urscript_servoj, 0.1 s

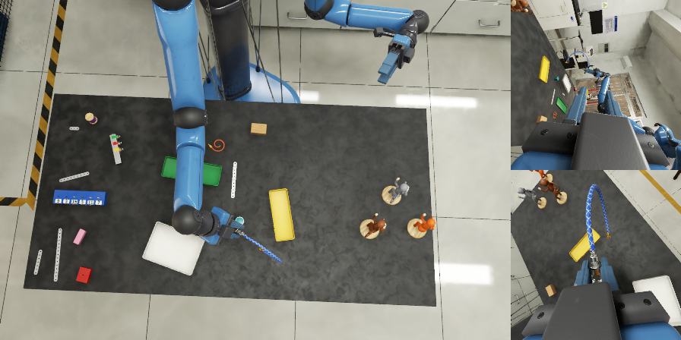R joints 26 33 79 33 -104 -47, 631 -355 288, 30 44 -85, 56 -80 -22, 21. L joints 44 0 104 97 -105 -2, 441 265 363, 47 -88 5, -29 -10 95, 34. Torso joints 830. Base. Camera 734 -350 1516, -19 11 -98, 48 88 0
servoj([0.4561, 0.5831, 1.3747, 0.5750, -1.8221, -0.8197]) # right
rq_move(199) # right
servoj([0.7660, -0.0005, 1.8199, 1.6868, -1.8242, -0.0389]) # left
rq_move(163) # left
set_torso([0.830])
set_base([0.000, 0.000, 0.0000])

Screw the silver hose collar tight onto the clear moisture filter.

servoj([0.5114, 0.6570, 1.3030, 0.4431, -1.8516, -0.9449]) # right
rq_move(255) # right
servoj([0.7778, -0.0017, 1.8278, 1.6862, -1.8226, -0.0394]) # left
set_base([0.000, 0.000, -0.0002])
